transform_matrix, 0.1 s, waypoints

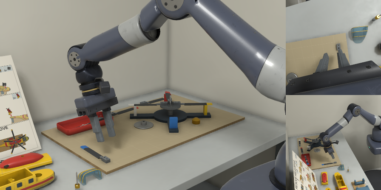R 548 218 77, -27 -11 -96, -25 97 -4, 32. Base. Camera -384 719 533, 79 -53 -31, -56 -83 -1
matrix: -0.931 -0.247 -0.269 0.548 -0.225 0.968 -0.113 0.218 0.288 -0.045 -0.957 0.077; gripper: 0.032
base: 0.000 0.000 0.000

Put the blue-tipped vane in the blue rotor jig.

matrix: -0.952 -0.140 -0.273 0.532 -0.130 0.990 -0.052 0.227 0.277 -0.014 -0.961 0.063
base: -0.001 -0.001 0.000
